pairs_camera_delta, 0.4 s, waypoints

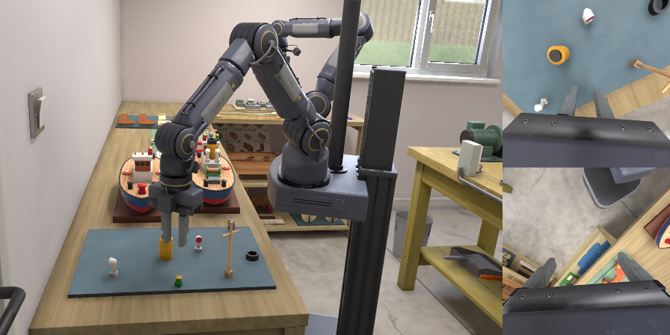R 102 -331 1987, -6 96 28, -57 19 -80, 110. L -169 157 1082, -6 96 28, 92 16 -37, 29. Base. Camera 563, 6 -96 -28

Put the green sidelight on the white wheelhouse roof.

R: position x=+0 y=+0 z=+0 | L: position x=+15 y=+53 z=-38 rotation rx=+0.0 ry=-4.3 rz=-1.2 | base forward=+0 left=+0 turn_left=+0.0
